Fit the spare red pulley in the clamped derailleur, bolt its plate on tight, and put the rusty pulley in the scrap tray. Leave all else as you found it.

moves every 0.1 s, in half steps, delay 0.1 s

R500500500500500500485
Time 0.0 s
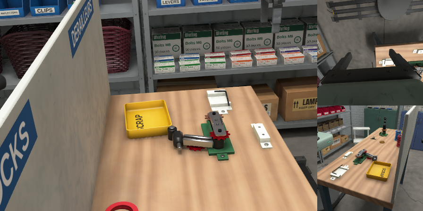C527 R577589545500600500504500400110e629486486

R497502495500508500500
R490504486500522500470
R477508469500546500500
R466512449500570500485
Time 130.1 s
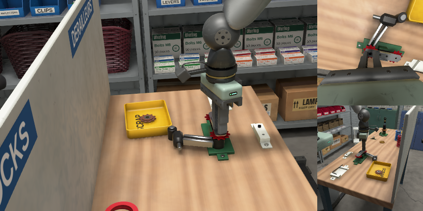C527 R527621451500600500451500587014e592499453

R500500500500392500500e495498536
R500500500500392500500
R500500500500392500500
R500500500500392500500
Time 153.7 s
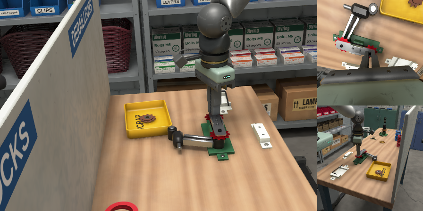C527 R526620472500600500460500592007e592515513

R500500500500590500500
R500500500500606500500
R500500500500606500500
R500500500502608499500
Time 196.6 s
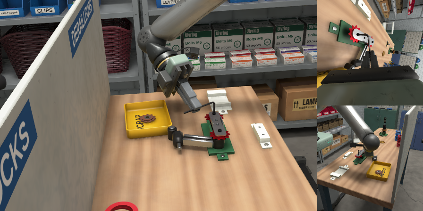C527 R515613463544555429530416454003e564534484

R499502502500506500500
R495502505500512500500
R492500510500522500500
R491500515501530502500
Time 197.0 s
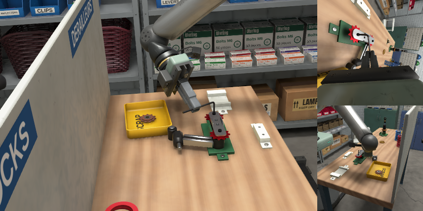C527 R514613464537554425525416452003e565532486

R491500519501534502500
R491502519500536500500
R493502520502536499500
R494502522502536499500
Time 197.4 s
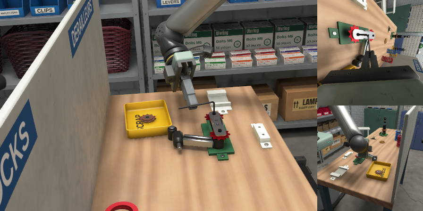C527 R513613468516554417512416447003e570526489

R496502524502538499500e529468517
R496502526502538499500
R498502525502536499500
R500502525501536498500
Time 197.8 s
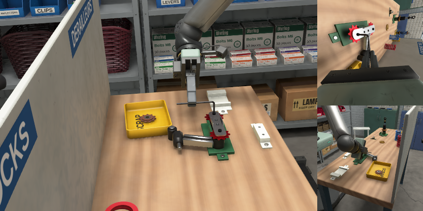C527 R512613472488554416495416447003e576519492

R503502526501536498500
R505502528503538497500
R507502527503538497500
R509502527501536496500
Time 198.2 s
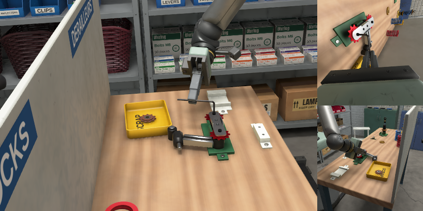C527 R513613475468554422482416449003e582512492

R511502526501536496500
R513502527501536496500
R515502527501536496500
R519502526501536496500
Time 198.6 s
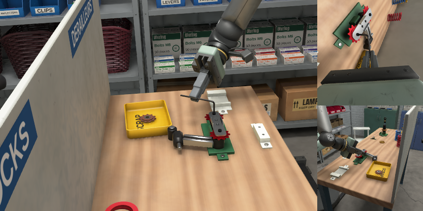C527 R515613479445553436468415457003e588507491

R521502523500536494500
R523502523498536494500
R525502522499536496500
R524502521498532494500
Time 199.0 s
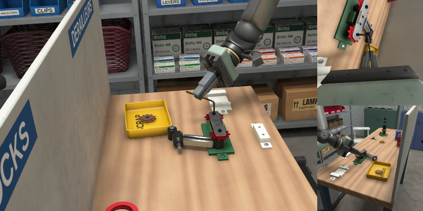C527 R517613482430553451459415467003e593502489

R523502517498524494500
R520502513498516494500
R518502512498508494500
hold
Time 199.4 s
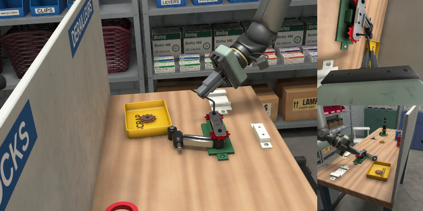C527 R518613483425553461454415472003e595500487

R515502509
hold
hold
R507502504498490494500
R499502498498480494500
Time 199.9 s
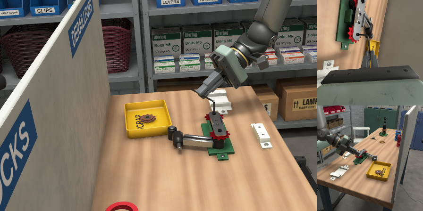C527 R518613483425553460454416472003e595500487

R492502494499474496500
R492500492502474499500
R495496495502484501500
R498494499
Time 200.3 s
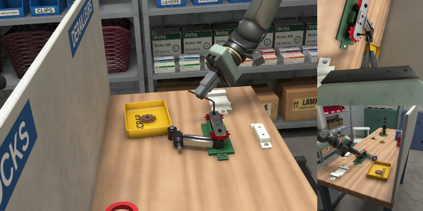C527 R517613482435555448458416465003e593502489

R500490500
R500488500
hold
hold
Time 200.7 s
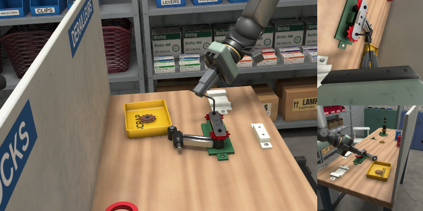C527 R517611482435555448459416464003e594501489

hold
R500486500
R500476500501496498500
R504478499505488495500
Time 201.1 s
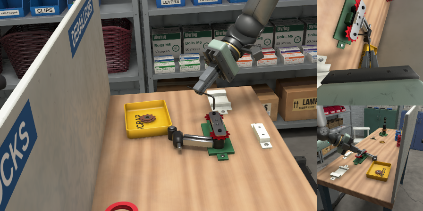C527 R517609482436556447458417463003e596500488

R508486500510478489500
R513496503516464483500
R519502507524454481500
R522508513530448482500
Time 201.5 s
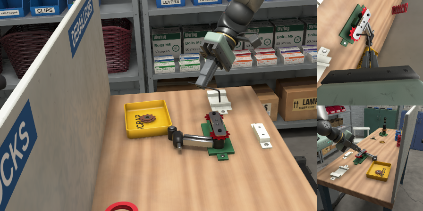C527 R519607482457568441462427443003e596499486

R524508514533444483500
R526508520536444486500
R529506523537446490500
R530504527536446495500
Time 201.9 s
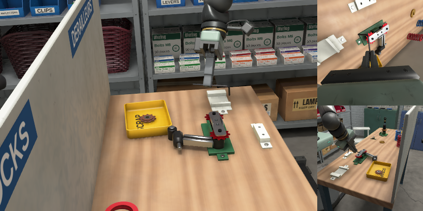C527 R525609487489586450485449415003e592500481

R529504532536444497500
R530504534537446500500
R530502534537446507500e513486461
R528502534536444511500e515484448
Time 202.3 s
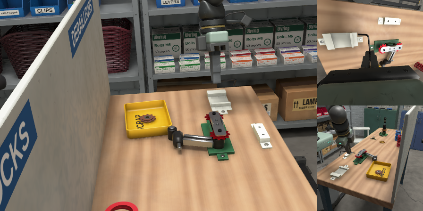C527 R532609494504597475524475406003e593498474

R523502533535444514500e518484443
R521502534533446516500e525482448
R521500532530446521500e531480454
R518500528529446523500e538480465
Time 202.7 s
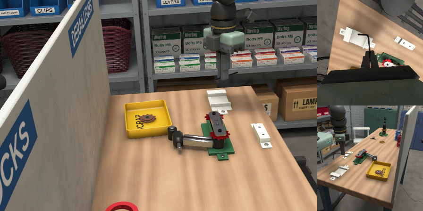C527 R537609501496600500563503422003e599494463

R513500526526446526500e542480480
R510500522522446529500e543478499
R507502517518448530500e543478522
R503508512513458526500e530486535
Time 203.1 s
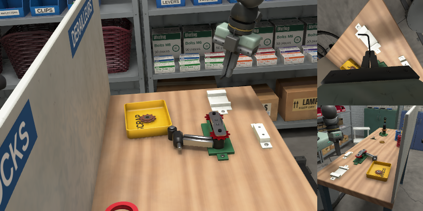C527 R539610506472595511585530456003e608490462

R502512508507470519500e517492539
R501516504504476514500
R501516502504478514500
R499516502506478513500e512500555
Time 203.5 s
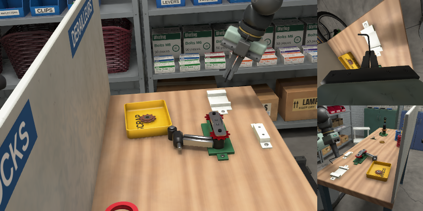C527 R539613507458590508587543475003e611489473

R501520502503480512500e505506548
R500526500501484510500e494510541
R500526500501486510500e485510529
R500526500503486510500
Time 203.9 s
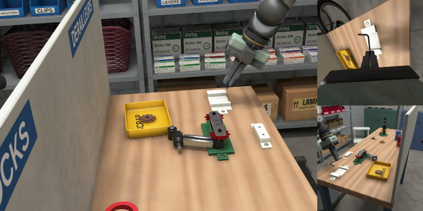C527 R540618507450587504586550486003e610490482

R501528502503486510500
R499530502503488510500
R499530502502490508500
R500528500
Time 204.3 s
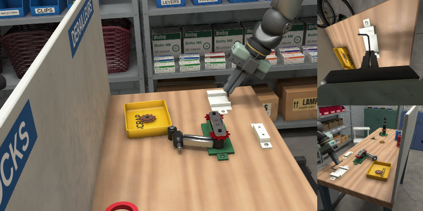C527 R539626508444583500583556496003e602494483

R500524500
R500520500
R500518500500500500511
R500510500
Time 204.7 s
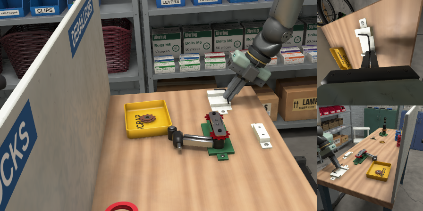C527 R539630508444583500583556496014e597497483

R500504500
hold
hold
hold
R508490500
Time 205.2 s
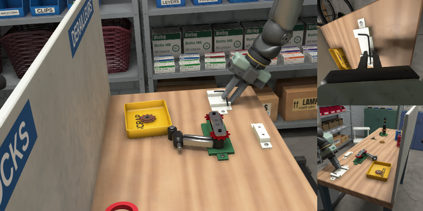C527 R539630508444583500583556496014e597498483

R515478500500500500507
R516466500
R515456500500500500518
R514440498
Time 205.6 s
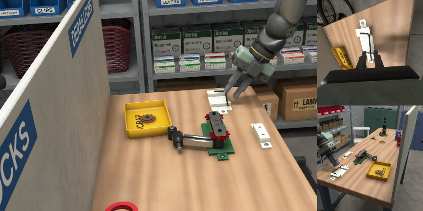C527 R543623508444583500583556496039e605493482

R515426500498498501515
R513422501
R513430501500500500506
R508448500
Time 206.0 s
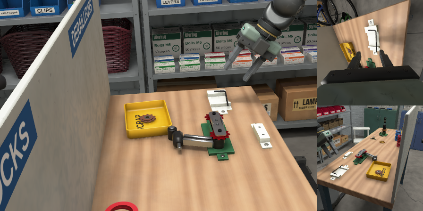C527 R546605508444583500582556496060e623485478

R506468498
R502486499499500498500
hold
hold
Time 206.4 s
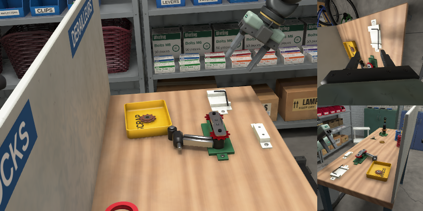C527 R546602508444583500583556496060e627484475

hold
hold
R500500500
hold
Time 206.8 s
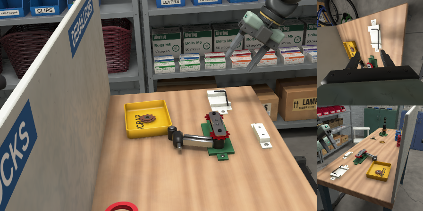C527 R546602508444583500583556496060e627484475

hold
hold
hold
hold
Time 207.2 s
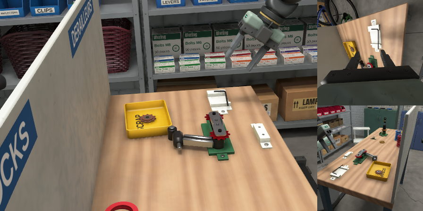C527 R546602508444583500583556496060e627484475

done
